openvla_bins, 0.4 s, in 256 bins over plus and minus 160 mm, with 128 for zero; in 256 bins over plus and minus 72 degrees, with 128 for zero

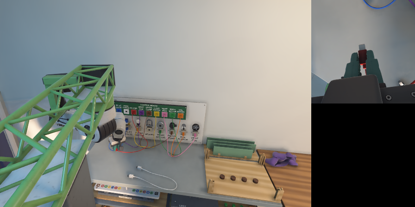R -263 296 1268, -22 70 68, 83 -23 51, 15. Base. Camera 930, 0 -91 -42

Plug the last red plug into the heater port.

209 128 116 128 165 145 0 128 128 128
